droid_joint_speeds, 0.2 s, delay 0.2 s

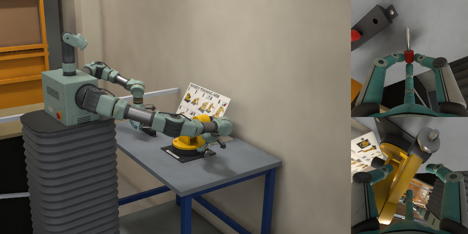R joints 68 48 -72 46 -79 101 -38, 578 -327 142, 6 80 -59, -100 8 0, 80, tips 0 -48 147, 42 24 147, -42 24 147. L joints 87 32 -105 96 -120 87 -55, 510 161 84, 0 0 -100, -7 -100 0, 18, tips 0 18 146, 16 -10 147, -12 -7 145. Torso joints 345. Base. Camera -850 -2006 1059, 57 75 -34, 80 -60 1

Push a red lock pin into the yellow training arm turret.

[0.00, 0.00, 0.00, 0.00, 0.00, 0.00, 0.00, 0.44, 0.000, 0.000, 0.000, 0.000, 0.000, 0.000, 0.000, 0.000, 0.000, -0.14, -0.02, -0.04, -0.07, -0.07, -0.13, -0.05, 0.98, 0.000, 0.000, 0.000, 0.000, 0.000, 0.000, 0.000, 0.000, 0.000, 0.000, 0.000, 0.000, 0.00]
